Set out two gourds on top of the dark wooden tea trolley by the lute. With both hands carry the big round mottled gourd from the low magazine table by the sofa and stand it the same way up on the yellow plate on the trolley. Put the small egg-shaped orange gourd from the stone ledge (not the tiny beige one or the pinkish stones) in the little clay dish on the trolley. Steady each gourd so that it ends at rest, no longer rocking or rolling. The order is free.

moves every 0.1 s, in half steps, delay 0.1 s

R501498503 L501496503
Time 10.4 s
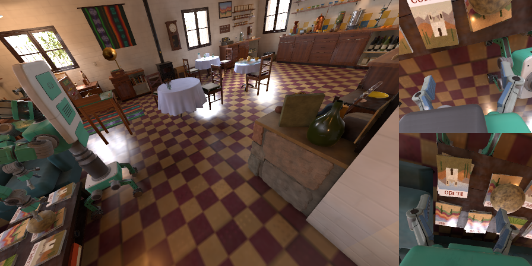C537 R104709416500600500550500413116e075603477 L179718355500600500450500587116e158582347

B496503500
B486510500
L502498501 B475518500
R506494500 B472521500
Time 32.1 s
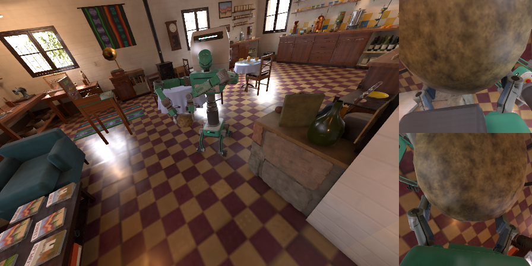C537 R428665528542587475484480403114e376597618 L458665532492597476460519590114e543582548

B477526508
B475530509
B472533510
B469536511
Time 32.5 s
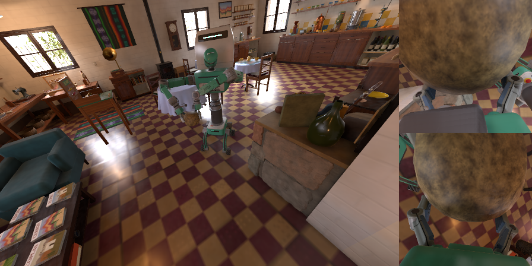C537 R443665530542587476486480403114e387597619 L473665535492597476458519589114e556582552

B466539511
B465542512
B462544513
B460546514
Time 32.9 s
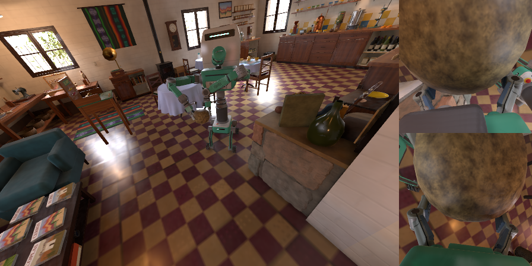C537 R468665536543587477490480403114e408597622 L498665542493597475455519587114e579582561

B458548515
B457551516
B455552516
B453554516
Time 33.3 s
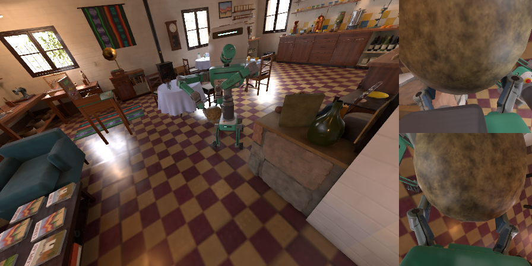C537 R503665545544587480494480402114e441597629 L532665552494597475451519585114e615582577

B452555517
B451557517
B450558517
B449559518
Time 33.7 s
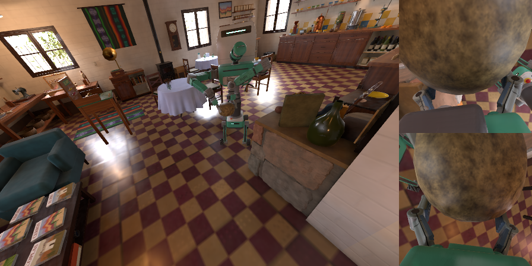C537 R537665555545587482499480402114e471597637 L566665564495597475447519583114e647582593

B449559518
B449559518
B448559518
B448559518
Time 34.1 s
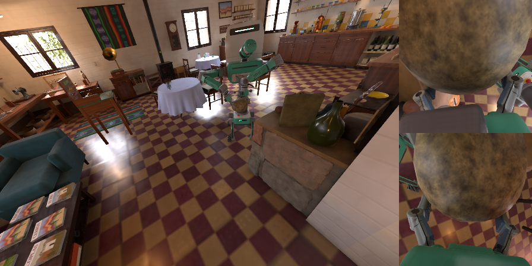C537 R573665569546588484504480402114e503597646 L602665579497597475443519580114e681582612

B448559518
B449559518
B450558518
B450558518
